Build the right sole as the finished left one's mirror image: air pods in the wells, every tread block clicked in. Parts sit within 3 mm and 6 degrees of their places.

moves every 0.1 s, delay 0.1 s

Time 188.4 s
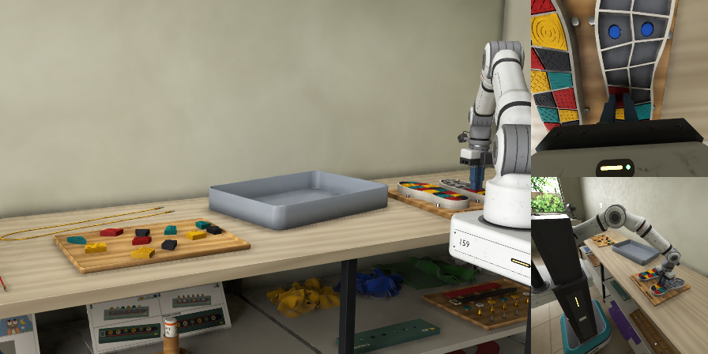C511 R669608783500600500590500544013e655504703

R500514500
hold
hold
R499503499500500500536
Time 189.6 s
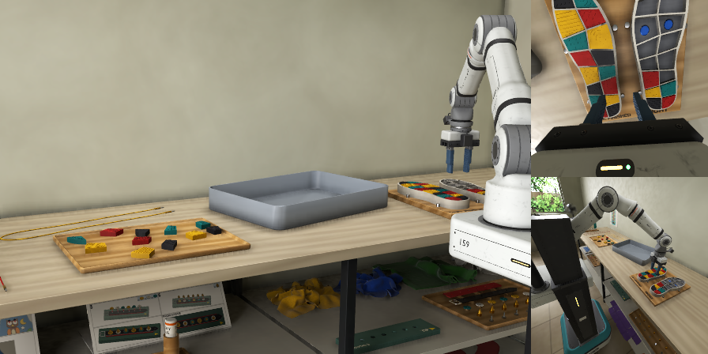C511 R649593773501600500596499529049e645488694

R447499474500511501500
R447500474499511501500
R447499475499510500500
R447500474499510500500
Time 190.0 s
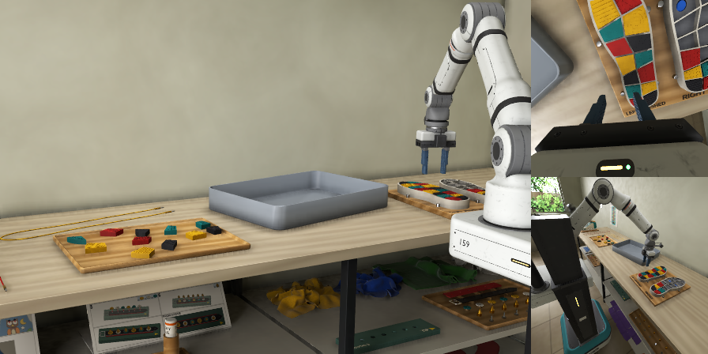C511 R627592763500600500599500513049e634480687

R447500474500510501500
R447500474500511501500
R447499475500511501500
R447500474499511500500
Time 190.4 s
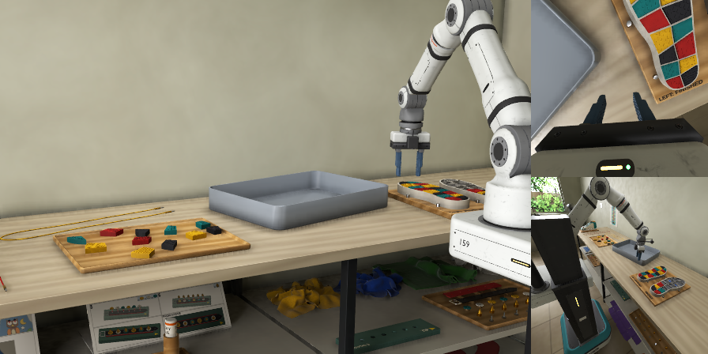C511 R605592752500600500600500498049e624476681

R447500474499510500500
R447500474500510501500
R448500474500510501500
R448500474500511501500
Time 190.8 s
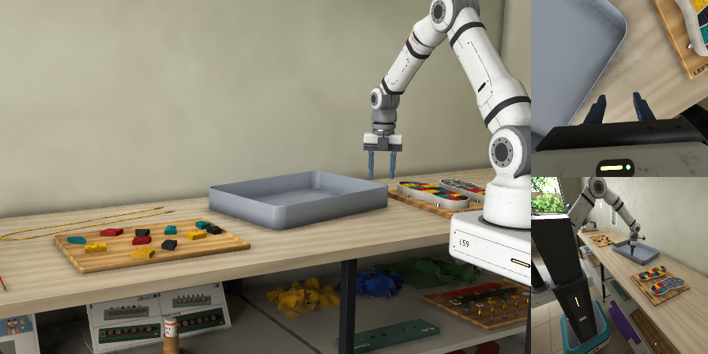C511 R581592741500600500598500482049e611475675

R447500474499511500500
R447500474499510501500
R447500474500510501500
R448499474500511501500
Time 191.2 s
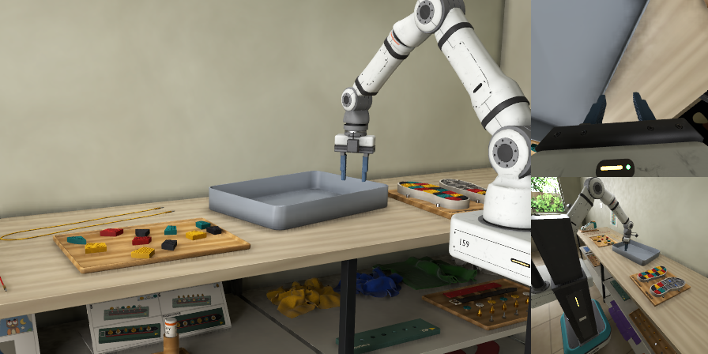C511 R559592730500600500594500467049e601476670

R447500474500511500500
R447500474500510500500
R447500474500510501500
R448499474499511501500
